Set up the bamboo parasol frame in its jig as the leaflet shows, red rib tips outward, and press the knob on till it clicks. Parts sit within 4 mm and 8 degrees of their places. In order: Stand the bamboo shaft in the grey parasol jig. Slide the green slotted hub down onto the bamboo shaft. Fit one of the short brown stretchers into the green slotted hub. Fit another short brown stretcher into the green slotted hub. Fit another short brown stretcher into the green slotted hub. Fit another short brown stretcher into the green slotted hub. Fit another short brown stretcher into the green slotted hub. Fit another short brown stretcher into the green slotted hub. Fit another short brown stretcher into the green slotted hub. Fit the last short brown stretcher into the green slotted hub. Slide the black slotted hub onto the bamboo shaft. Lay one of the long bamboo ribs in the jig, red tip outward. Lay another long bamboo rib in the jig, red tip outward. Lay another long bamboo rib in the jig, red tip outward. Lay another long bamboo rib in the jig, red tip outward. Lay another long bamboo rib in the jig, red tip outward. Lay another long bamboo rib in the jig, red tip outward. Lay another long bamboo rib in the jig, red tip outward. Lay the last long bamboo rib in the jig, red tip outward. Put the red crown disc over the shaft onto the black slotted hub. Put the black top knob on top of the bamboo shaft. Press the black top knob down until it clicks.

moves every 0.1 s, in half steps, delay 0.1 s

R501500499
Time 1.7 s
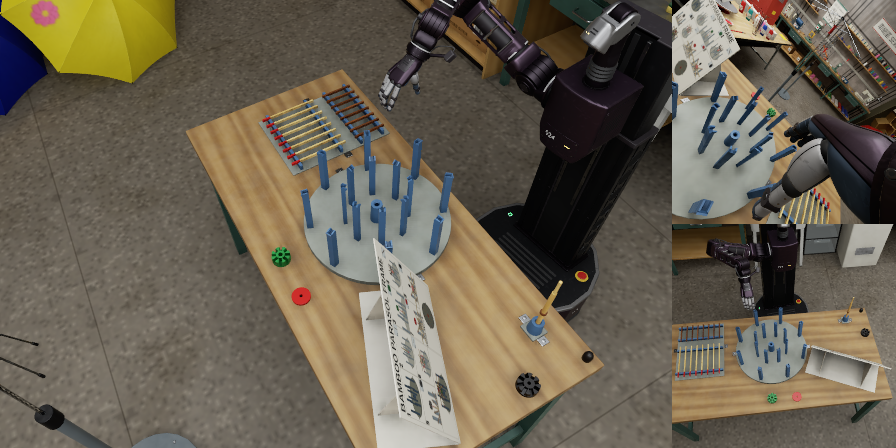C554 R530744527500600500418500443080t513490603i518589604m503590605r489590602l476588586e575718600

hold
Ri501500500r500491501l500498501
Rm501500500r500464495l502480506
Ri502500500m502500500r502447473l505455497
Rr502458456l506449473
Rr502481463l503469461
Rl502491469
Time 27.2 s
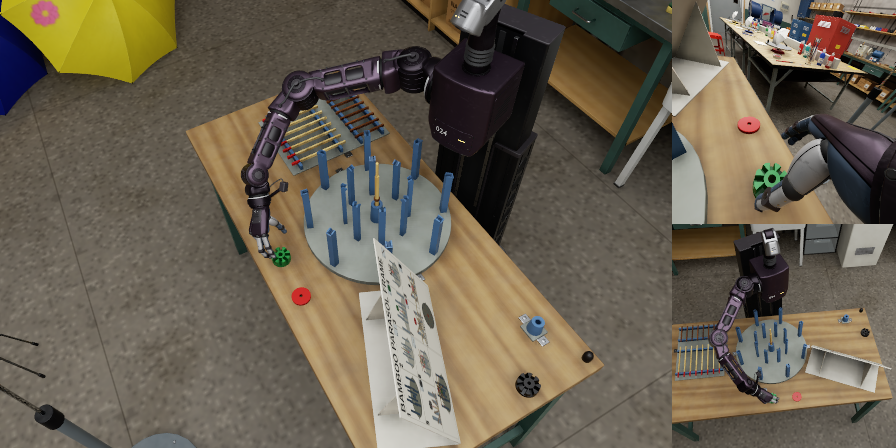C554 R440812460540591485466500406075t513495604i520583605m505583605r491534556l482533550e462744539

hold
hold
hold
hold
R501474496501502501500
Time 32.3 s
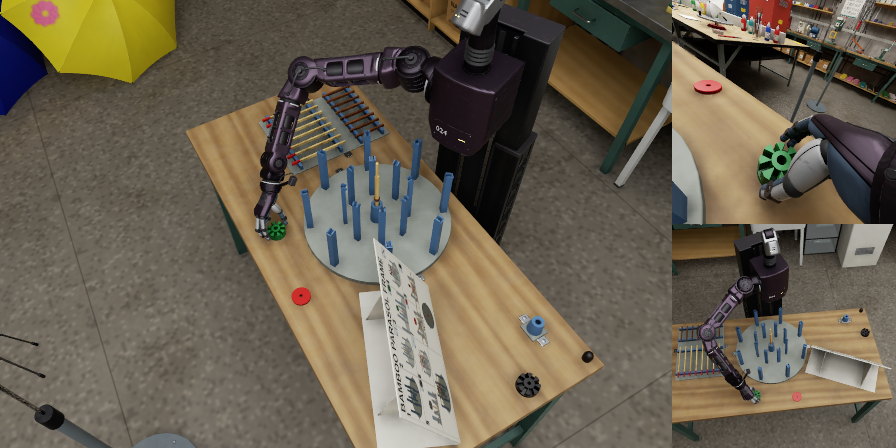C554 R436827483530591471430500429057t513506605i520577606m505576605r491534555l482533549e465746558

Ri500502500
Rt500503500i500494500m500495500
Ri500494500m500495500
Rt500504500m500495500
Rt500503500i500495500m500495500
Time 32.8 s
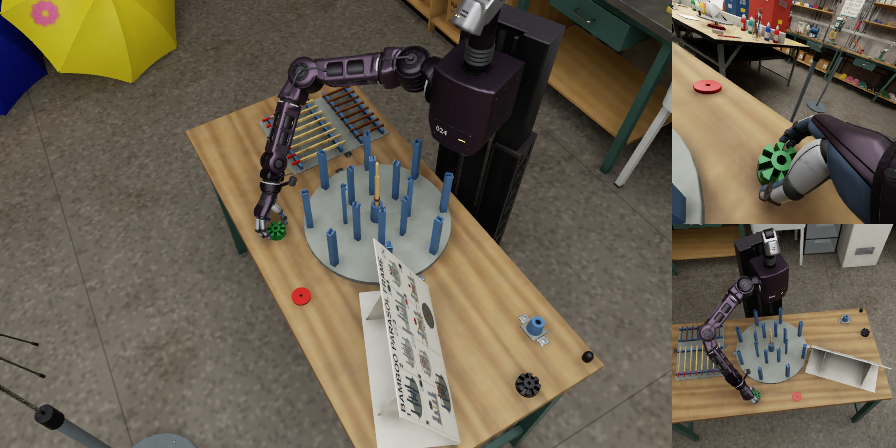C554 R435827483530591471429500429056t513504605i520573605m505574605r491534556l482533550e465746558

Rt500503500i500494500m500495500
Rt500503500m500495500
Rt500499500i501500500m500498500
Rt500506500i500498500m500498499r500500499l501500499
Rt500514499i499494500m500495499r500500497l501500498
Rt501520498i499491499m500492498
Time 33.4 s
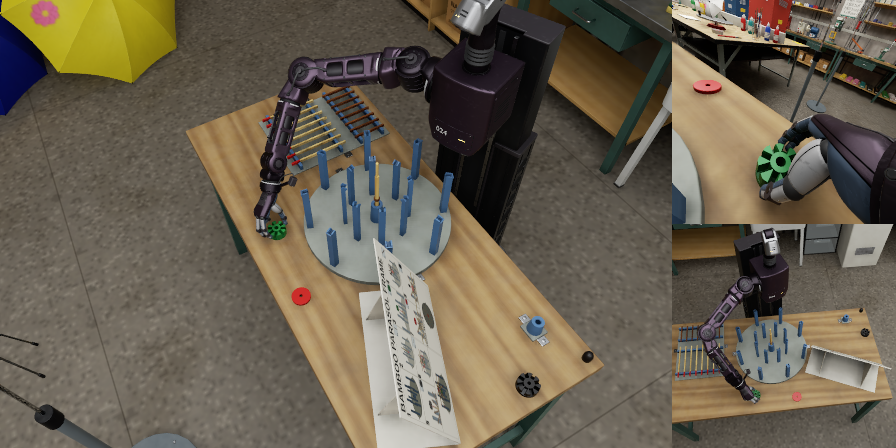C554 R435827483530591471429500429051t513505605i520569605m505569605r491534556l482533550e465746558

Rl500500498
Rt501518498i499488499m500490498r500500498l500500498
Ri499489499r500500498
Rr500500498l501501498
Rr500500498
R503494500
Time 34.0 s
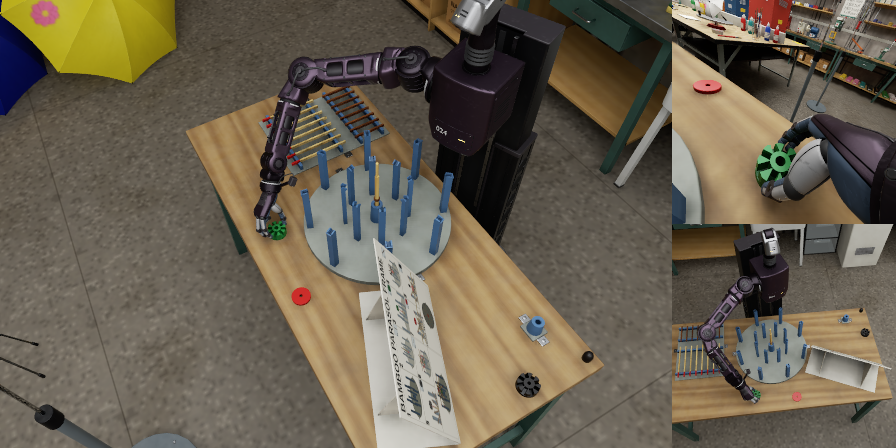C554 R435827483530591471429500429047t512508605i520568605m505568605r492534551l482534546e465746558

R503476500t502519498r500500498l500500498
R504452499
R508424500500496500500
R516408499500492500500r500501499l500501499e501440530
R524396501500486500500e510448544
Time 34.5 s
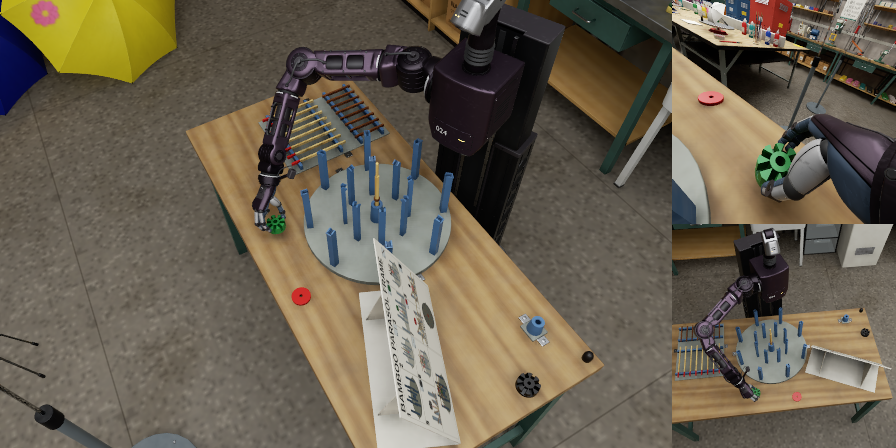C554 R436816483530591471430500428047t513508605i520568605m505568605r492534549l482534544e464740560

R530390501500482500500
R533384501500480500500
R535386501500478500500r500501499
R542394500500474500500
R551406503501468499500
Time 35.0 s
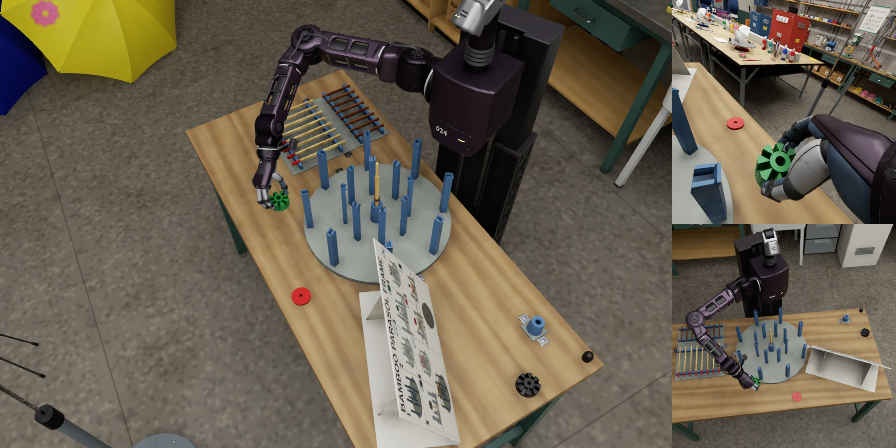C554 R443789484534591475442499418047t513508605i520568605m505568605r492535548l482535543e468730571

R557432503501464499500
R562454503500460497500
R565468503499458499500
R565472503500458500500
R565472503500458500500
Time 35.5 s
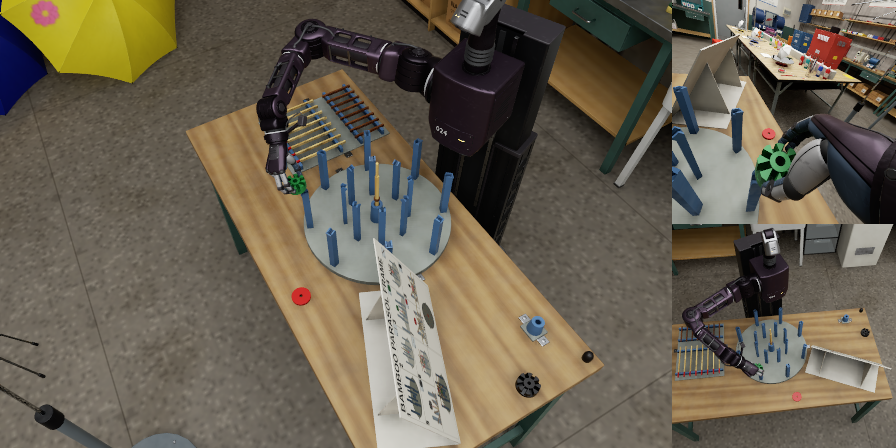C554 R457776485540591487470500405047t513508605i520568605m505568605r492535547l482535543e470729575

R565474503501460499500
R565474503500460500500
R565474503500458500500
R565474503499458499500
R565474503500460497500
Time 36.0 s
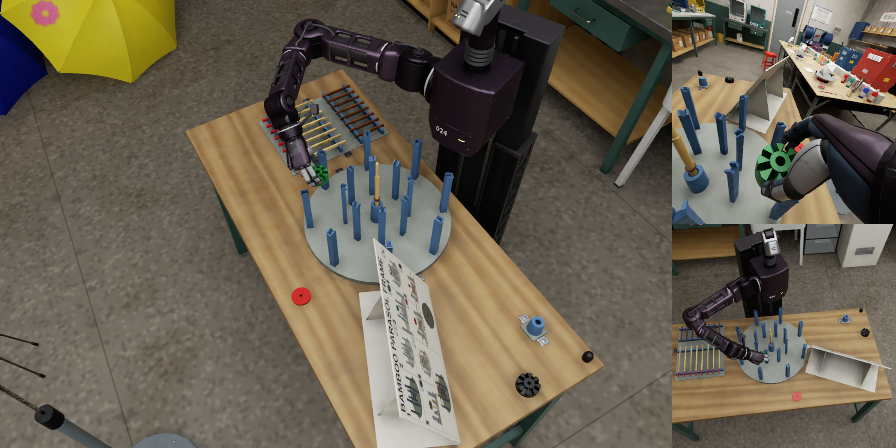C554 R473769487541591502505500400047t513508605i520568605m505568605r492535547l482535543e469728573

R565474503501460499500e493484482
R565474503501460499500
R565474503500460500500
R565476503500460500500
R566474504500460500500
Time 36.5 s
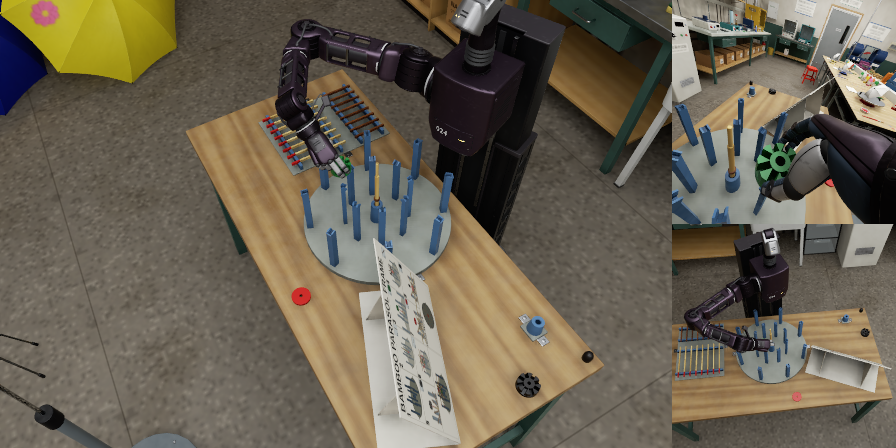C554 R489763488539591516538500408047t513508605i520568605m505568605r492535547l482535543e467724568

R566476504501460499500
R565474503501460499500
R565476503500460500500
R559480503500464500500
R551486503500468500500
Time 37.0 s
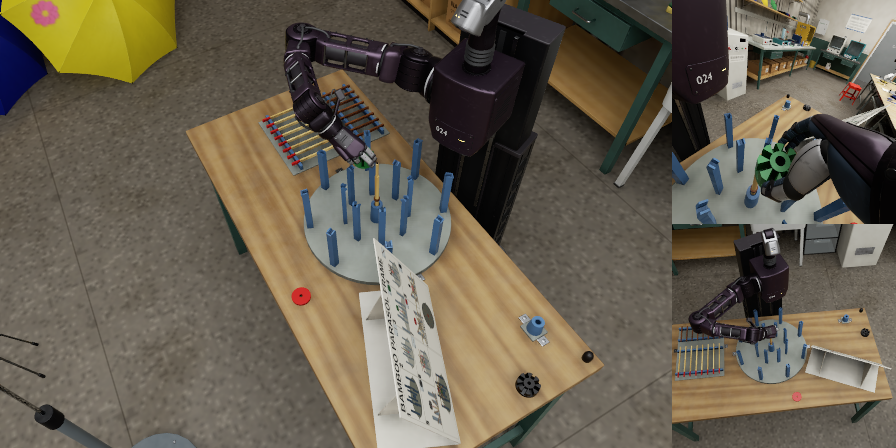C554 R504757490531591528567500426047t513508605i520568605m505568605r492535547l482535543e464721559

R540498503500476500500e496486470
R528508503499482501500t500519498m500491499r499501499
R518514501499488501500
R511514500499492499500
hold
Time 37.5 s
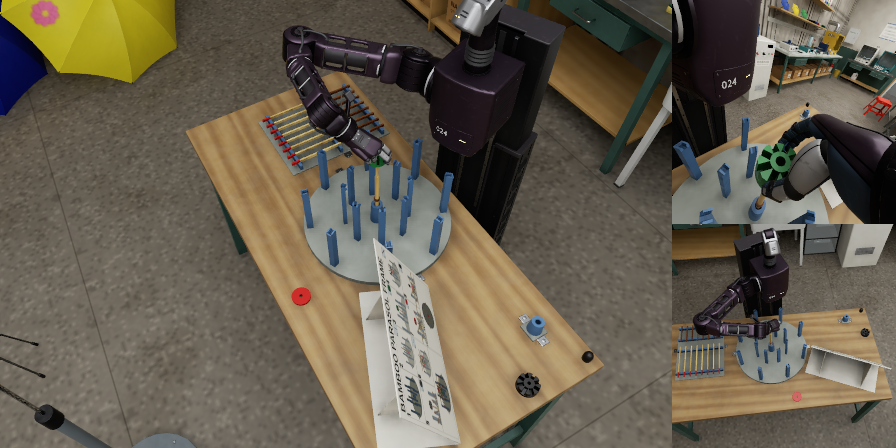C554 R511758491524591532579500439047t512508605i520568605m505568606r491536547l482535543e463718552

R501504499500498500500
R501500499
hold
Rt502519498
hold
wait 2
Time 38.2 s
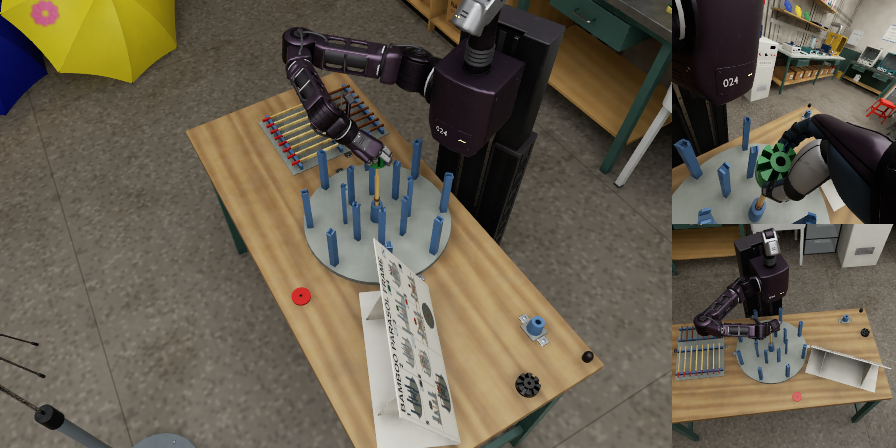C554 R512759491524591533580500440047t512508605i520568605m505568606r491536547l482535543e463719552

hold
R503502500
hold
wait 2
R501508499499502501500
R503514500496502501500
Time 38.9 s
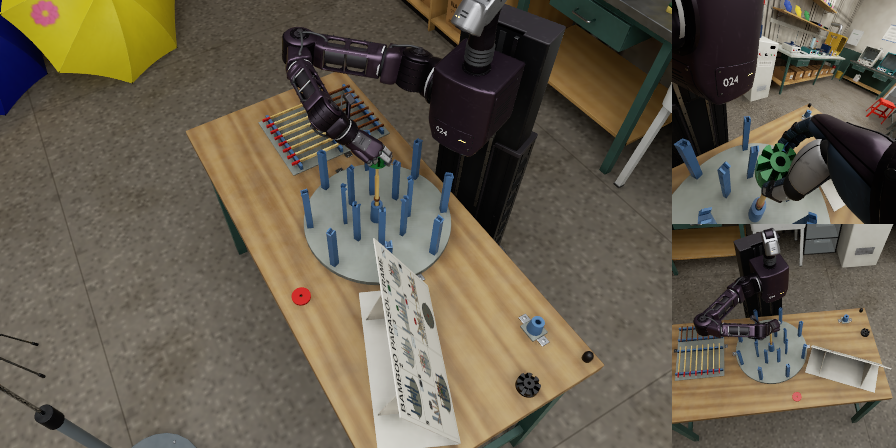C554 R512759491524591533580500440047t512508605i520568605m505568606r491536547l482535543e463719552

R503518500496502501500t503519498m499491498
R503516500
R503522500
R503528500
R503538500
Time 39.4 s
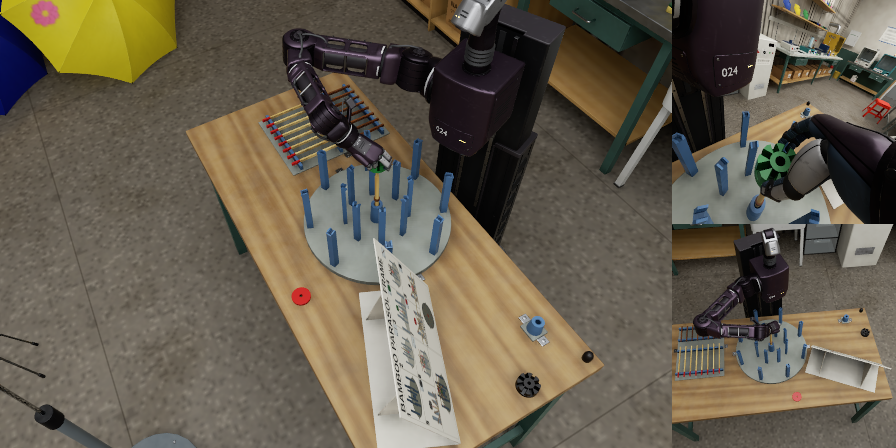C554 R512764491524592530579499439047t513508605i520568605m504568606r491536547l482535543e463721553

R501542499
R501540499
R503532497t500519497
R503524500
R503522500
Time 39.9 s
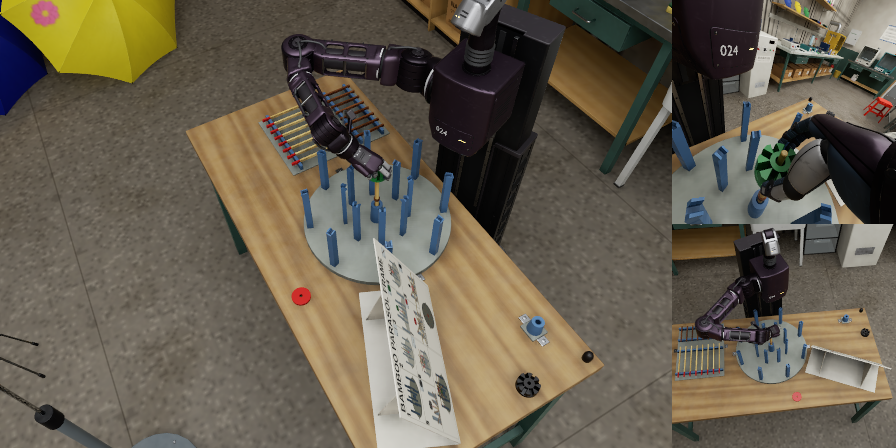C554 R512774491524592530579499439047t513508605i520568605m504568606r491536547l482535543e462724552

R501530499e499502499
R501542499
R501552499
R503558500
R503560500
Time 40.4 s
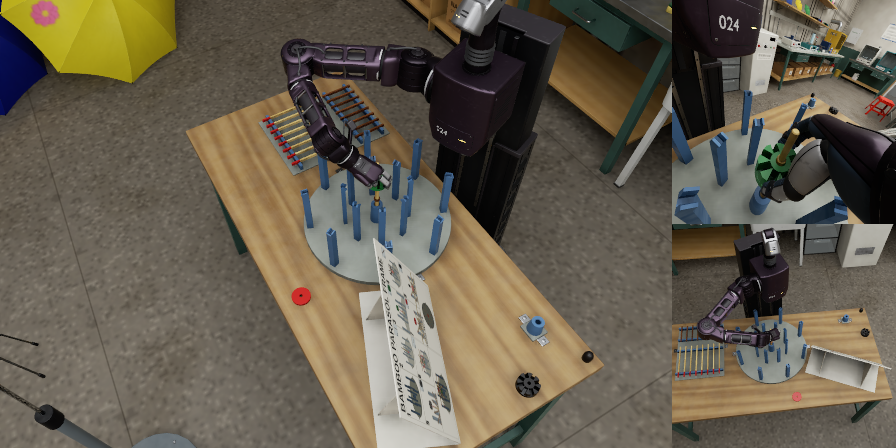C554 R512783491524592530579499439047t513508604i520568605m504568606r491536547l482535543e462727550

R503560500
R501554499
R501546499
R501532499
R503518500
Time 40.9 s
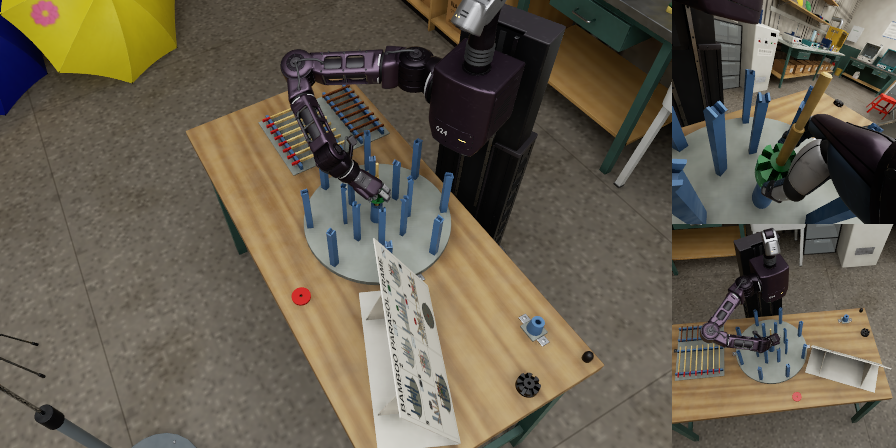C554 R512797491524592531579499439047t513508604i520568605m504568606r491536547l482535543e461733548

hold
R501502499
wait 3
Rt500509499i500495499m500496499
Rt499500500i500499500m500499500
Rt500498500i500502500m500502500
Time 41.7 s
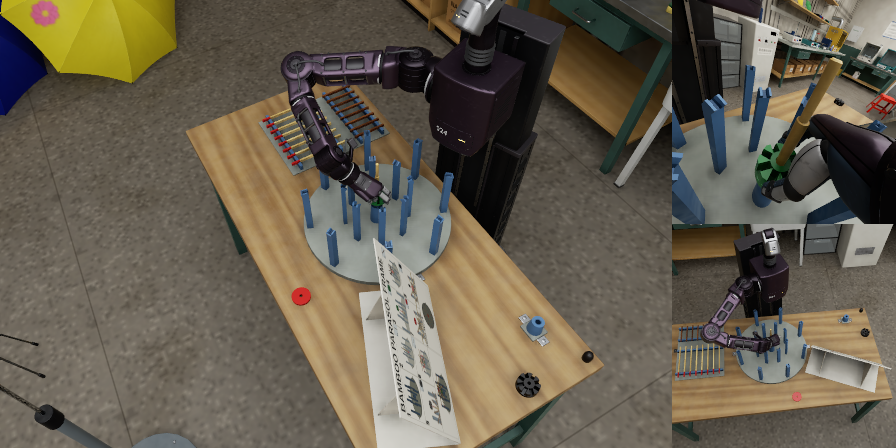C554 R512798491524592530579499439047t513508604i520568605m504568605r491536547l482535543e461734547

Rt500497500i500504500m500504500
Rt500493500i500510500m500510500r500500501l500500501
R503500500i500508500r501497503l500499503
Rt500497500m501505500r500498505
Rt500501500i500501500r500499503l501499504
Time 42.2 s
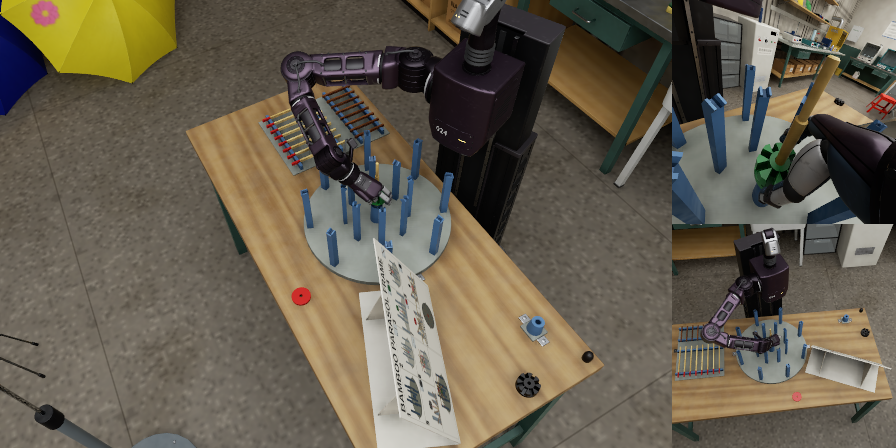C554 R512799491524592530579499439063t512501604i520577605m504577606r491535548l482535544e461734547

Rm501499500r500500502l500500503
Rr500500502
hold
Rr500500502l500500501
Rr500500502
R501496499
R501476499r500500502
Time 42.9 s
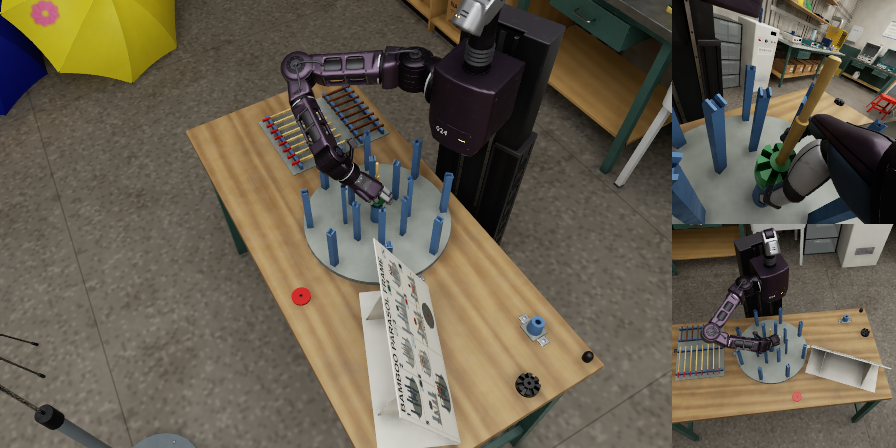C554 R512799491524592530579499439063t512501604i520578605m505577606r492534554l481534549e461734547

R503452500r500500501l501499501e500476511
R503426500e500464517
R503408500e503460520
R503394500e504458521
R503392500e506460514
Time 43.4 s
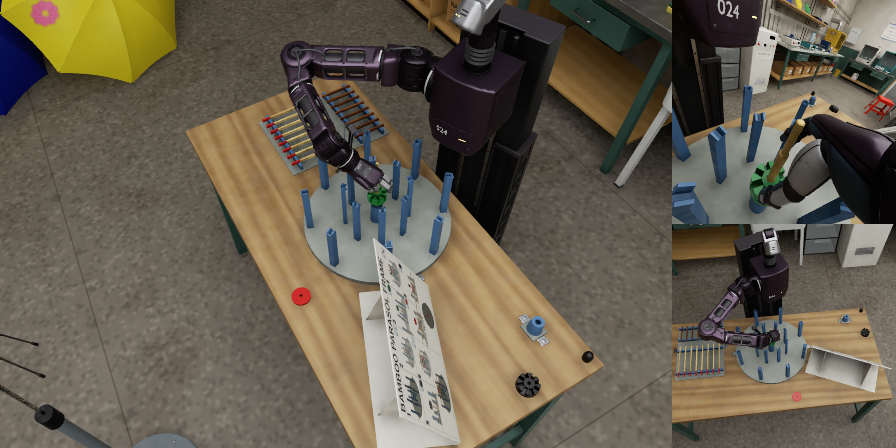C554 R512783491524592530579499439063t512501604i520578605m506577606r492534555l482533550e462728550

R503402500e506464511
R501412499
R501430499
R501444499
R501462499
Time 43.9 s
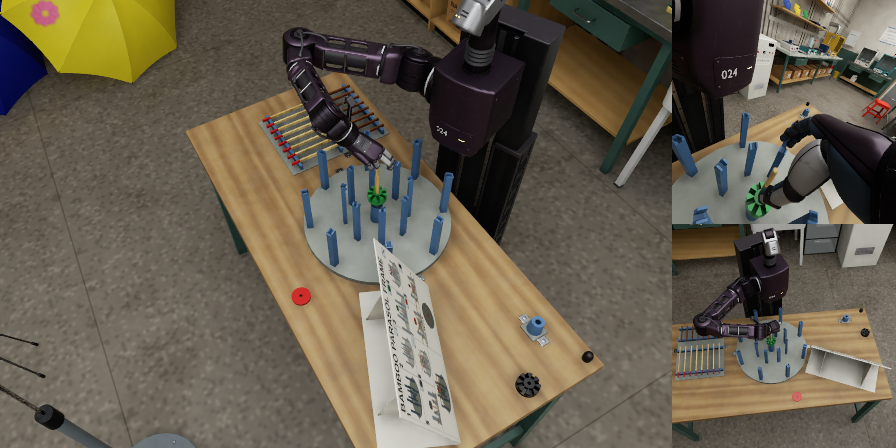C554 R512761491524592530579499439063t512501604i520578605m506577606r492534555l482533550e463720553

R503476500
R503490500
hold
hold
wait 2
B498500497
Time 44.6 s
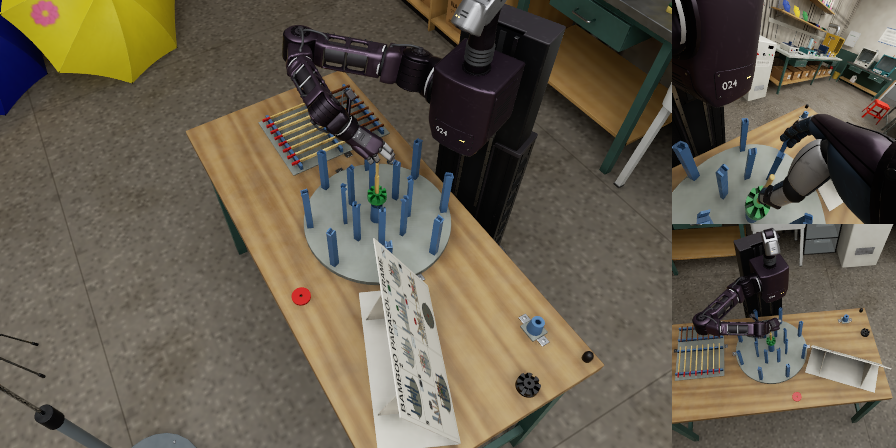C554 R512757491524592530579499439063t512501604i520578605m506577606r492534555l482533550e463718553

B493501487
R503498500 B485502473
B478504459
B470505447
B465506436
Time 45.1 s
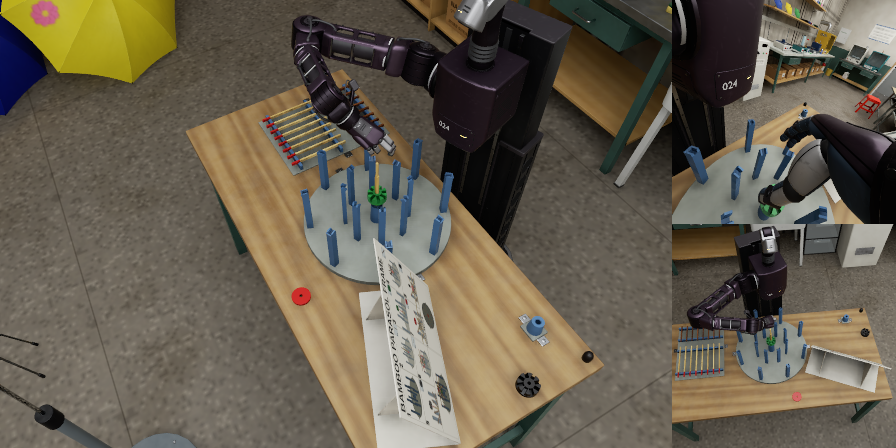C554 R514757501527592528574499433063t512501604i520578605m506577606r492534555l482533550e469718564

B461507428
B459508424
B457508422
B457508423
B460508427
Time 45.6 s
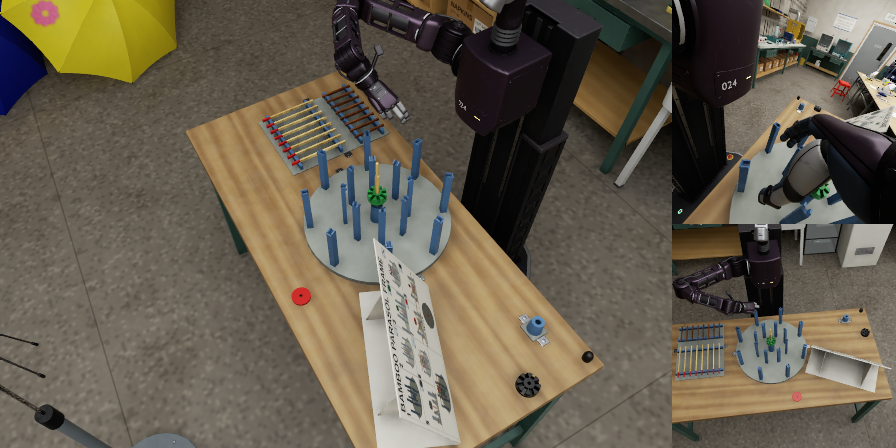C554 R527757532533592520553499416063t512501604i520578605m506577606r492534555l482533550e499718603

B463507433
B469505442
B475504453
B482503467
B489502481
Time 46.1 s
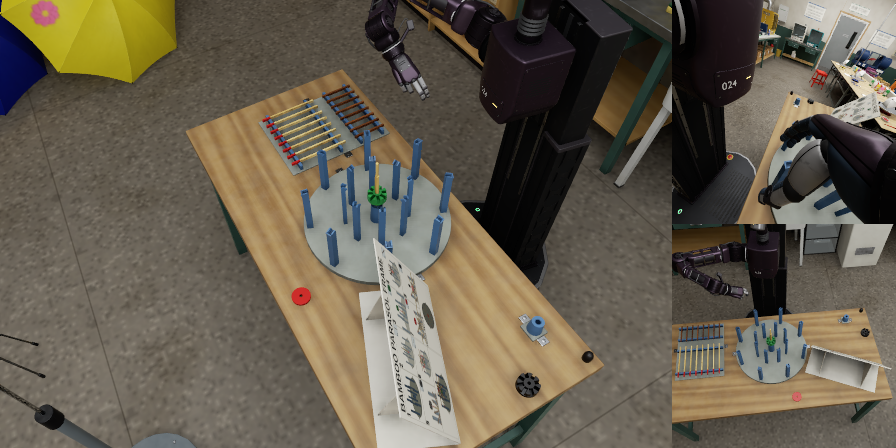C554 R544756553536592512534499406063t512501604i520578605m506577606r492534555l482533550e533718630

hold
hold
hold
hold
hold
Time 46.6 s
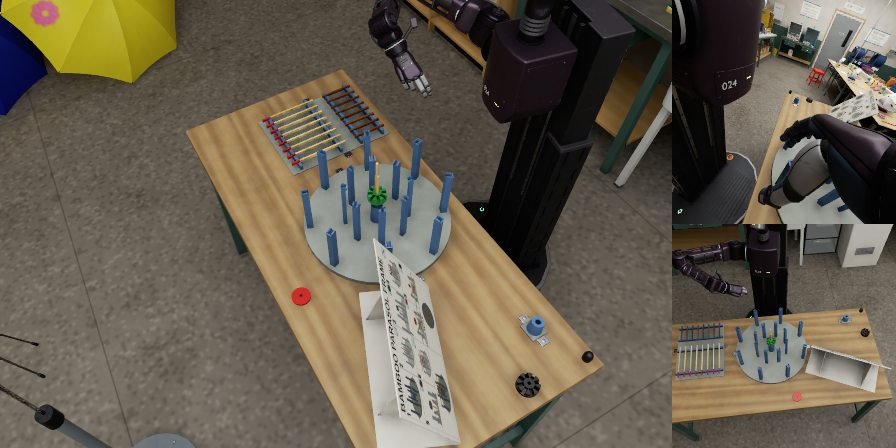C554 R545757555537592512533499405063t512501604i520578605m506577606r492534555l482533550e539718633

R493516507500498500500t500506500i500496500m500495500
R477536514t500513500i500488500m500488500
R462558524500496503500t500513500m500488500
R455570531500494503500t500512500i500489500m500488500
R449580537500492503500t500510500i500488500m500487500
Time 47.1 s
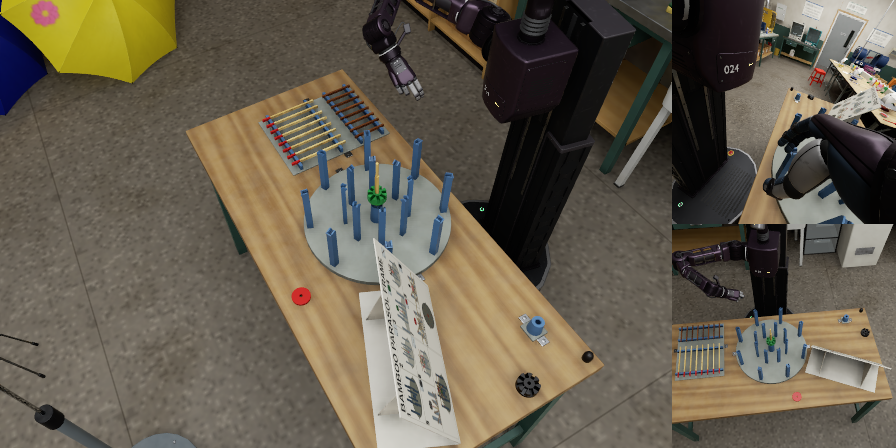C554 R540765558536592512535499406040t512513604i520567605m505566606r492534555l482533550e539721634

R446584539500492503500t500509500i500488500m500492500
R445588541500492503500t500508500i500494500m500494499e493524493
R445586538501492504500t500503500i500496500m500497500
R445586538500492506500t500499500m500499500
R445586538500492506500t501504499i499495499m500496499
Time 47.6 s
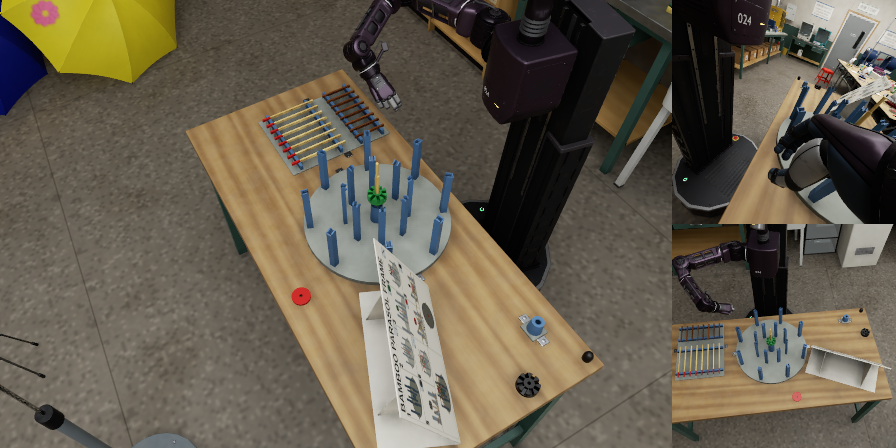C554 R526786568534593514541499409017t512524604i520554606m505554606r492534555l482533550e538728633

R446586539500492503500t500502500i500499500m500499500
R448582538500492503500t501506499i500497499m500497499
R452574534500492503500t500500501i500501500m500501500
R459564527501494504500t500499500e482528470
R469554520501496504500e485522473
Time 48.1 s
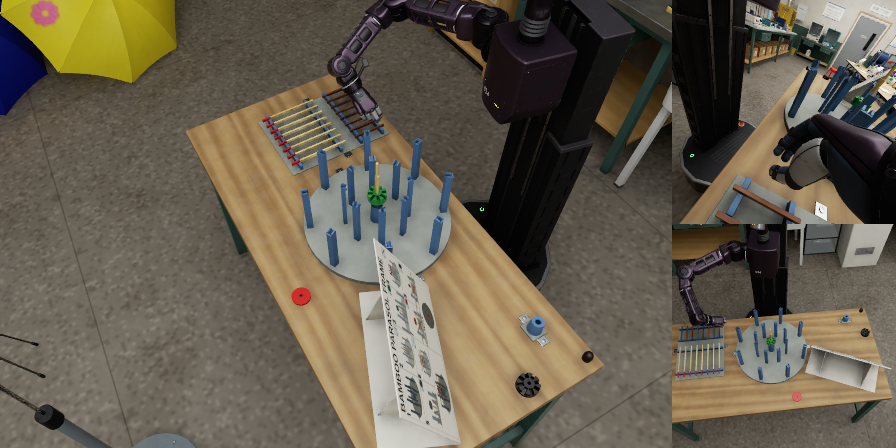C554 R513806578531594516547499412012t513527604i520551605m505552605r492534555l482533550e533737628

R480544514i500501500e487518479
R490532507500498503500
R496520501
hold
R501502499
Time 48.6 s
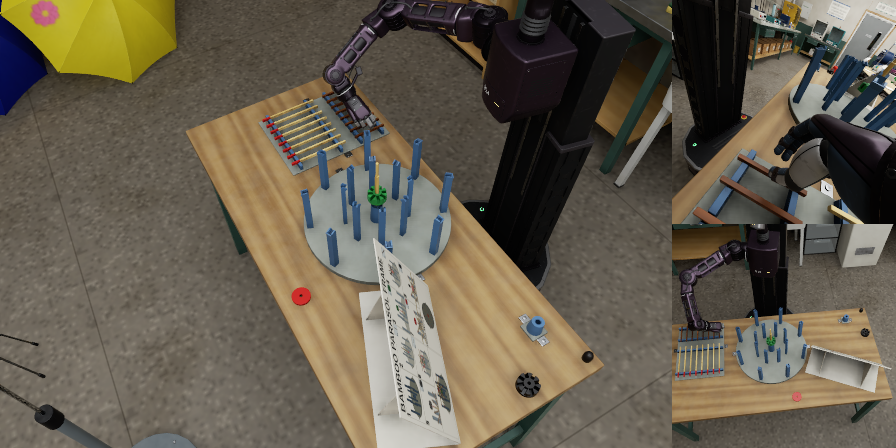C554 R509815581530594516548500412015t513526604i520553605m506553605r492534555l482533550e530742623

hold
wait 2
R501514499
R501530499
R501538499500502500500
R501534499
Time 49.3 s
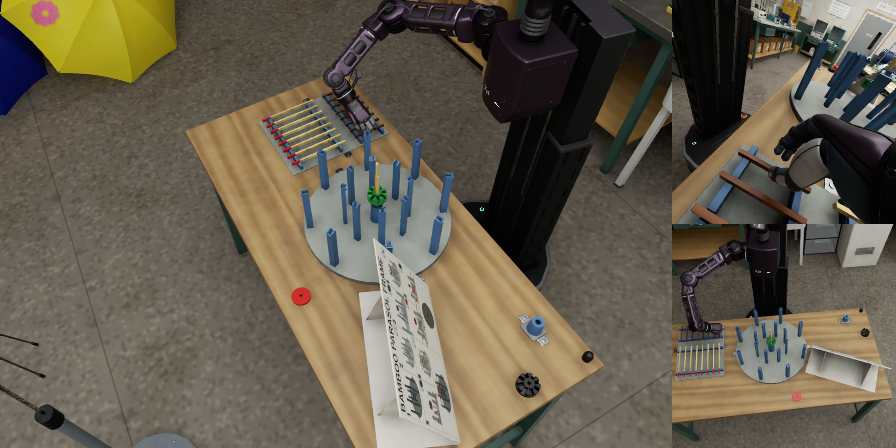C554 R509819581530594516548500412015t513526604i520553605m506553605r492534555l482533550e530744622

R501524499
R501514499
R501506499
hold
hold
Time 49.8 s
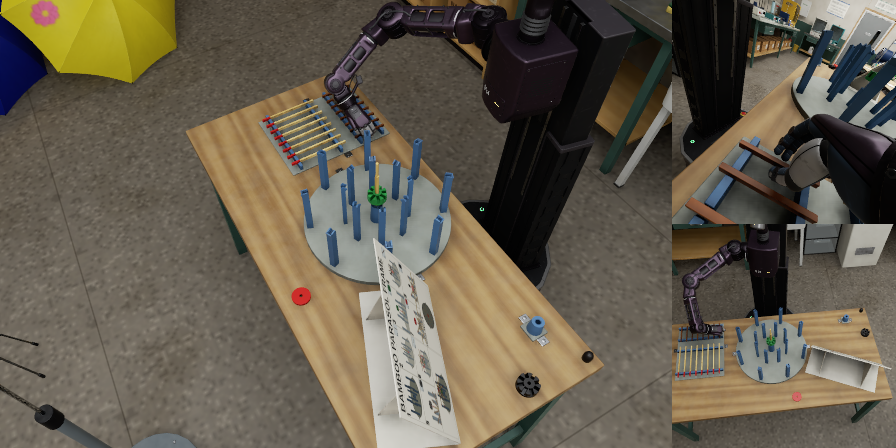C554 R509824581530594516548500412015t513526604i520553605m506553605r492534555l482533550e530747620

Rt500504500i500496500m500495500
hold
R501500499i500496500m500495500
Rt500504500i500496500m500495500
Ri500496500m500495500
Rt500504500i500495500m500495500
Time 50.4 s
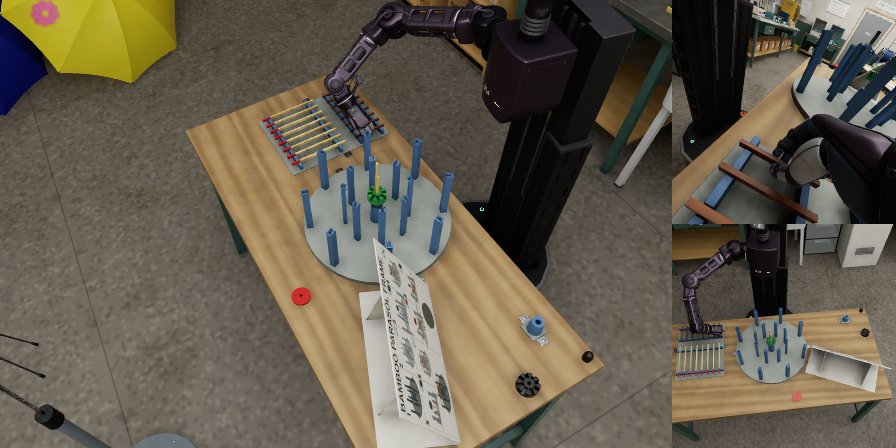C554 R509824581530594516548500412004t513530604i520548605m506547605r492534555l482533550e530747620

Rt500499500m500500499
Rt500505498i500499499m499497498r500500499
Rr500500498l500500498
Rt500507498i499499499r500500497
Rl500500498
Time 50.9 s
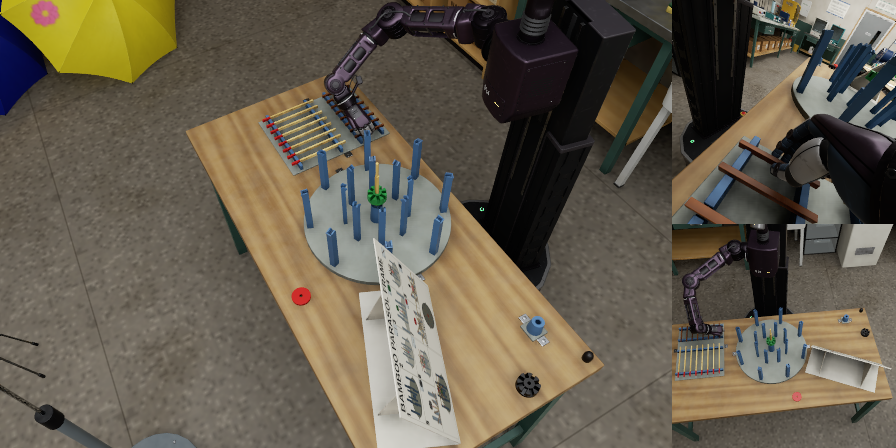C554 R509824581530594516548500412003t513530604i520546605m505546605r492534554l482533549e530747620

Rr500501498l500500498
Ri500497499l500501498
hold
hold
R501474499
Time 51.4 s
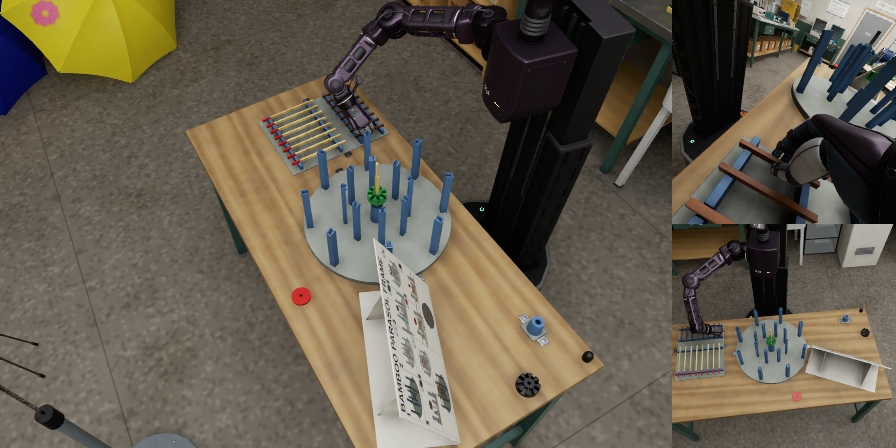C554 R509824581530594516548500412002t513531604i520546605m505546605r492534552l482534546e530747620

R501448493
R501424476499498504500e497456514
R500412455497494506500
R499406436494492508500
R499406428494492508500
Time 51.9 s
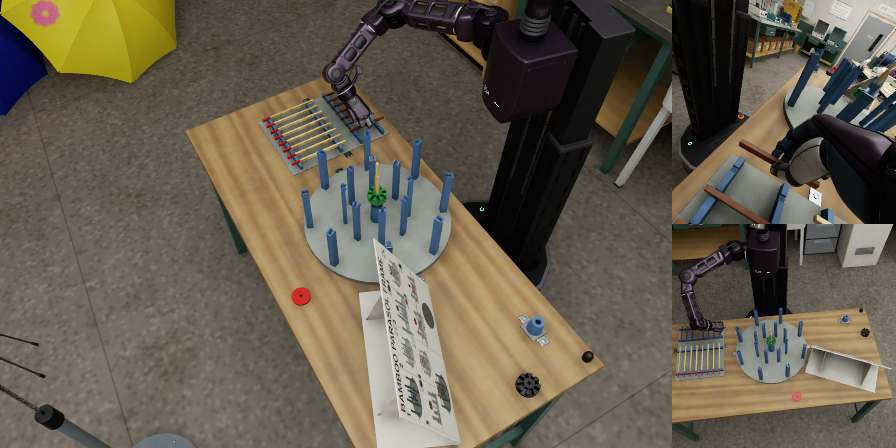C554 R508809575526595516550501413002t513531604i520546605m505546605r492534552l482534546e530740622

R499406425493492510500
R497406424493492510500e484458479
R497408418491492511500e483458472
R497414415491490511500e479460462
R497426407490490513500e477470455
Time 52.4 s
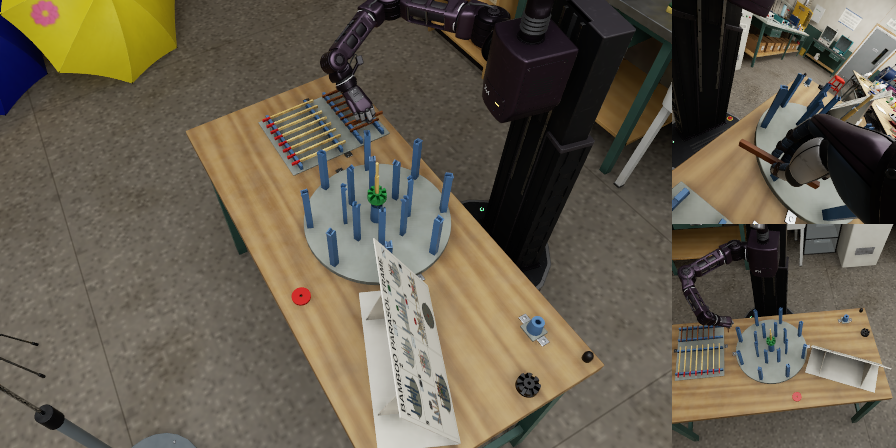C554 R507786556516598511556500417002t513531604i520546605m505546605r492534552l482534546e526730618

R496434400489490514500e473474442
R496444394489488514500e475474435
R497450393487488513500e478476432
R497450390486488514500e479476425
R497450393486488514500
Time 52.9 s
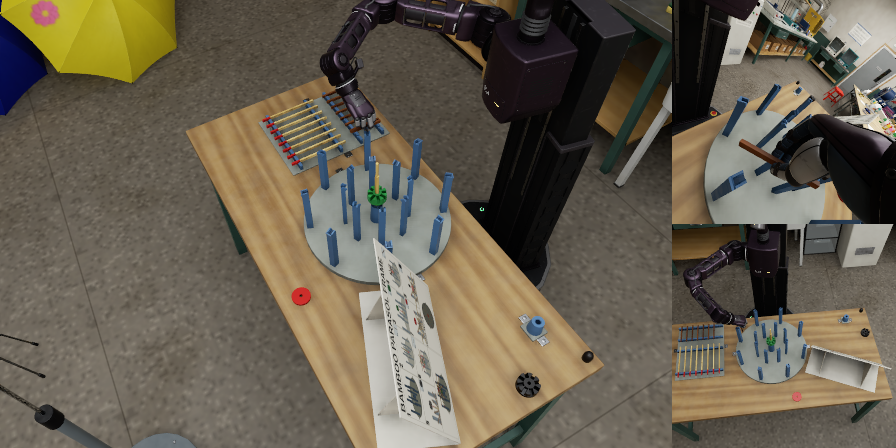C554 R505771531504600503564500423002t513531604i520546605m505546605r492534552l482534546e520722603

R496450391486488514500
R496450391486488514500
R497452393486488514500e496480414
R497452393487490516500e502478411
R496452391487490516500e509480407
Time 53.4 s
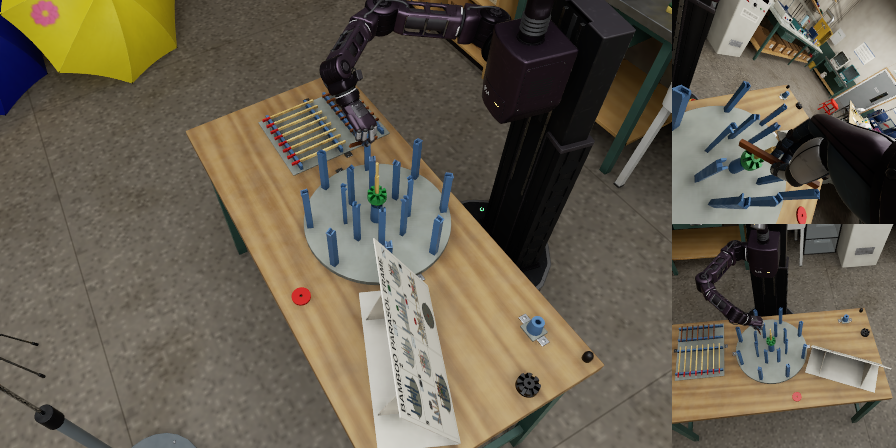C554 R503759504493599491572499430002t513531604i520546605m505546605r492534552l482534546e517718582

R497460393486488514500e513488402
R497488404487486513500
R499524422489488511500
R500570455494488508500
R500598483497488506500
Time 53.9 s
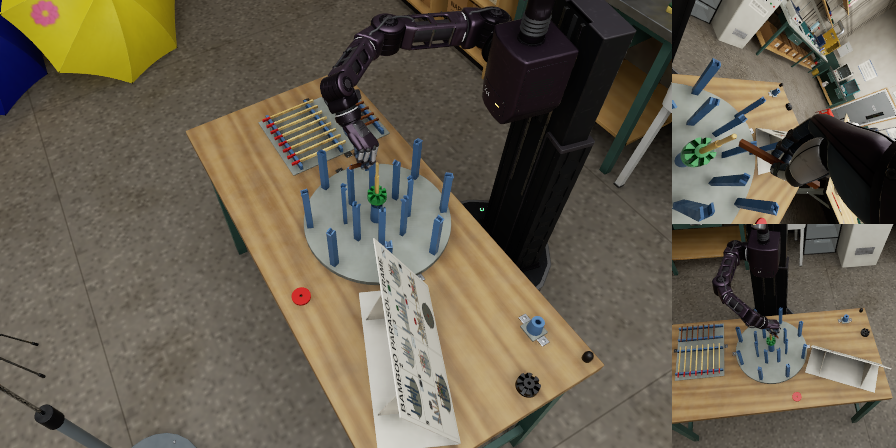C554 R502757480485597481579500438002t513531604i520546605m505546605r492534552l482534546e520717560

R501606499500490503500e497558494
R503596503499492501500e497550497
R504578501501494501500
R504562501501494501500
R503540500
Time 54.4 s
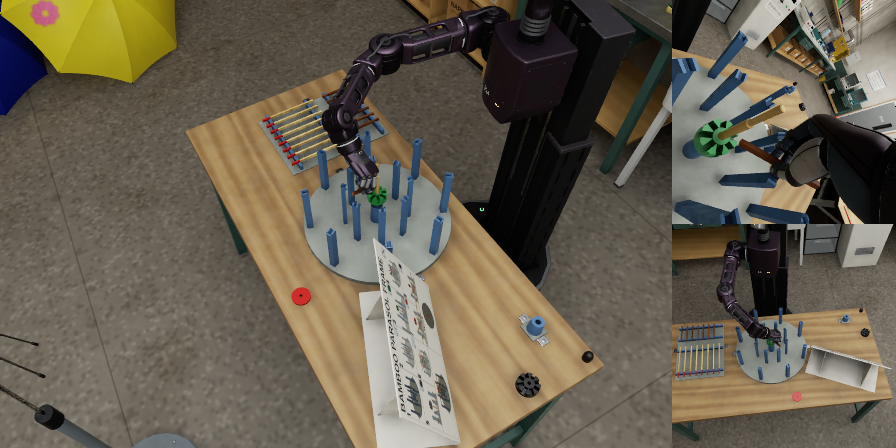C554 R502780480484597479583502444002t513531604i520546605m505546605r492534552l482534546e520730556

R501524499
R501510499
R503504500
hold
hold
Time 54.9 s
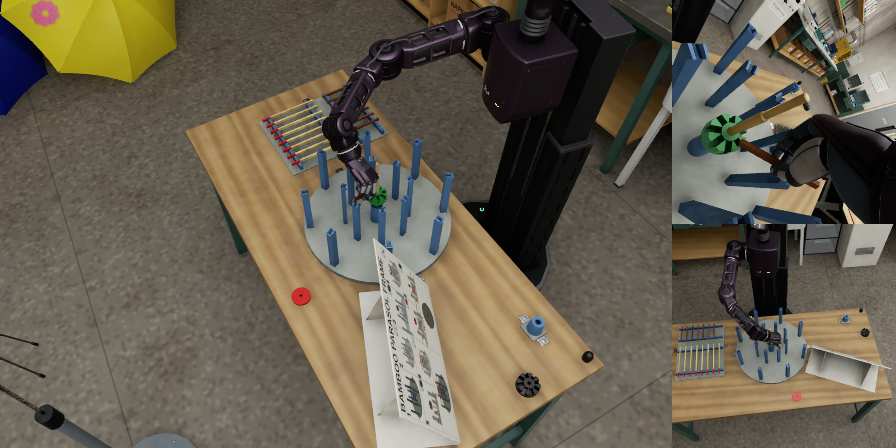C554 R502785480484597479584502445002t513531604i520546605m505546605r492534552l482534546e520734555

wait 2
R503500497497504500500
R504500499497510500500
R504502499496514499500
R503502500497512500500
R504504499497508500500
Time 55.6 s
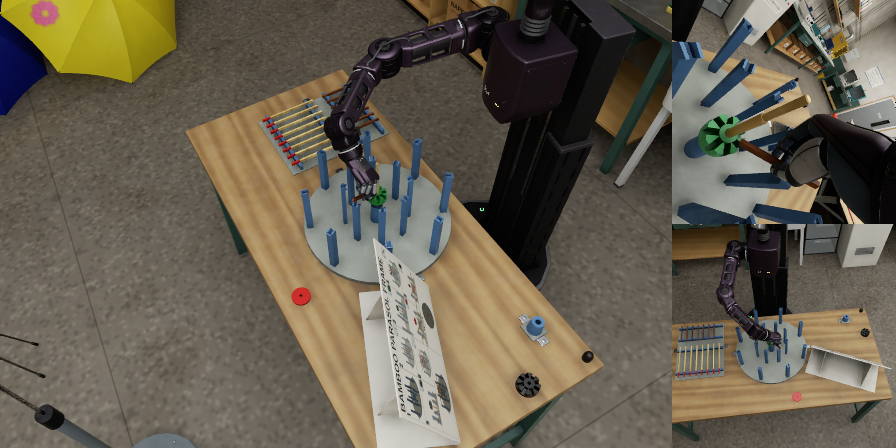C554 R502785479484596479581501441002t513531604i520546605m505546605r492534552l482534546e519734558

R503504497
R501504499t501505499i499497499r500500499
hold
R503500500500502500500
R503500500
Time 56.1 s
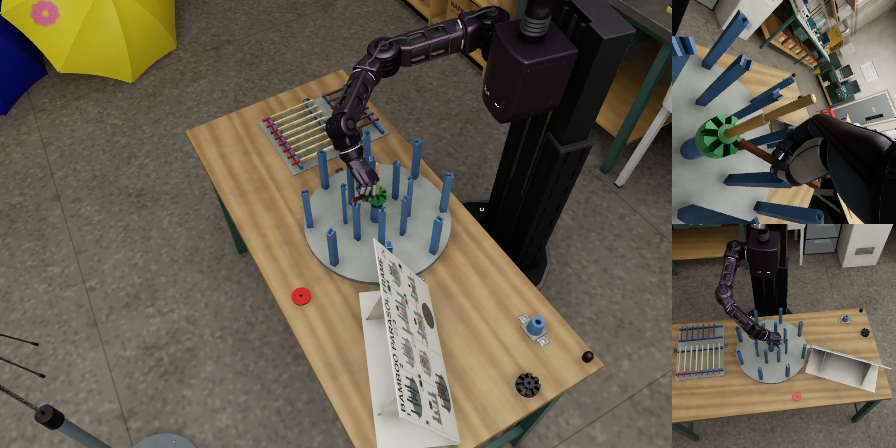C554 R502786479483596478578500438003t513530605i520546605m505545605r492534551l482534546e519735559

hold
hold
R503504497500498500500
R504510499501496501500
R504514499
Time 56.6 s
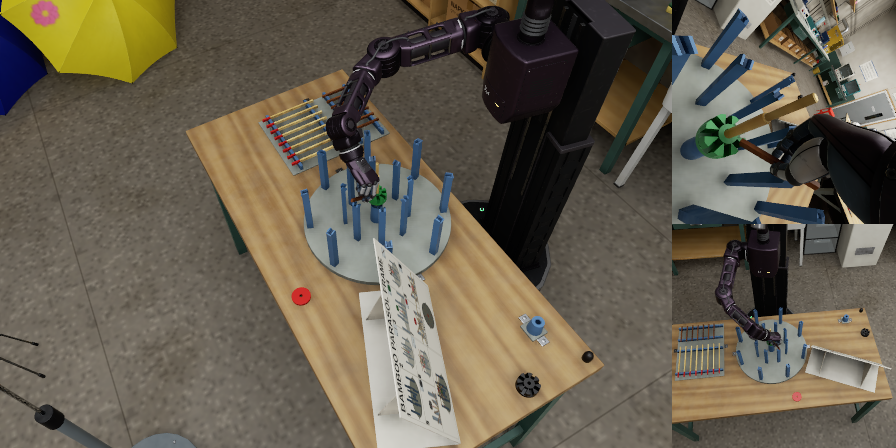C554 R502787479483596478578500438003t513530605i520546605m505545605r492534551l482534546e519735559

R503514500
R500512500
R500508500
R503504500
hold
